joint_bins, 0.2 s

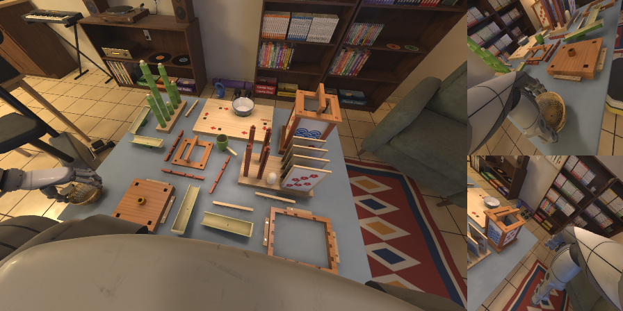R joints 8 93 29 128 96 -85 33, 472 -438 416, 0 0 -100, 99 17 0, 104, tips 9 -10 133, 25 112 135, 6 113 135, -11 113 131. L joints -48 52 45 117 103 -76 -54, 219 594 59, -4 -7 -100, -77 64 -2, 88, tips 10 1 134, 25 -103 136, 6 -104 135, -12 -100 131. Torso joints 691. Base. Head 12 55. Camera 122 15 599, 56 12 -82, 21 -98 0

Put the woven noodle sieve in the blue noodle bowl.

128 128 128 128 128 128 128 255 128 128 128 128 128 128 128 128 128 128 128 128 125 131 139 132 135 124 134 180 128 128 128 128 128 128 128 128 128 128 128 128 128 128 128 128 128 128
